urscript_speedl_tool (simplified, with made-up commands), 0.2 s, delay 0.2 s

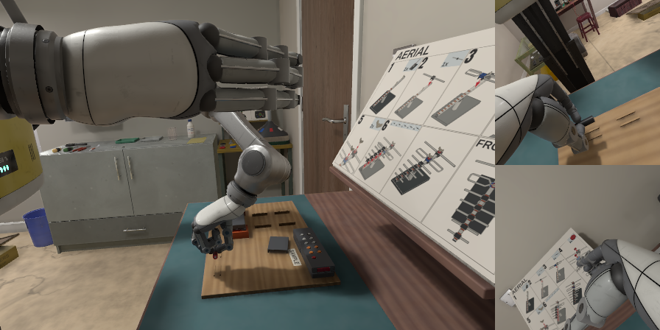R -14 -15 305, 49 14 86, 87 -1 -49, 104, tips 9 -10 133, 25 112 135, 7 113 135, -11 113 131. L -94 349 577, -2 99 11, 99 0 16, 0, tips 18 -41 123, 19 -61 124, 7 -48 68, -11 -46 61. Base. Camera 410, -2 25 97, 100 6 0

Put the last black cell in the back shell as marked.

right: speedl(in_tool([-0.001, 0.001, -0.002, 0.00, 0.00, 0.00]), a=5)
right: rq_move(0)
right: set_thumb([0.000, 0.000, 0.000])
right: set_index([0.000, 0.000, 0.000])
right: set_middle([0.000, 0.000, 0.000])
right: set_ring([0.000, 0.000, 0.000])
left: speedl(in_tool([0.144, 0.045, -0.012, 0.13, -0.06, 0.06]), a=5)
left: rq_move(255)
left: set_thumb([0.000, 0.000, 0.000])
left: set_index([0.000, 0.000, 0.000])
left: set_middle([0.000, 0.000, 0.000])
left: set_ring([0.000, 0.000, 0.000])
set_base([0.000, 0.000, 0.00])
